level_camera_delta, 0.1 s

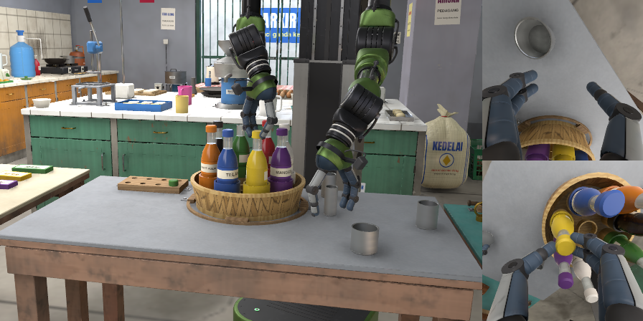R 48 221 1277, -4 100 3, -61 -5 79, 19, tips 0 -16 143, 12 20 146, -12 20 146. L 208 352 1076, 0 100 0, -84 0 -54, 76, tips 0 47 146, 12 -46 147, -12 -46 147. Base. Camera 1210, 0 23 97, 100 -1 0

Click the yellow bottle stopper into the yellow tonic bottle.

R498500501501500500485t500527486i500473489m500475490 L499501498500500500501t500500500i500500499m500499500 B500500500
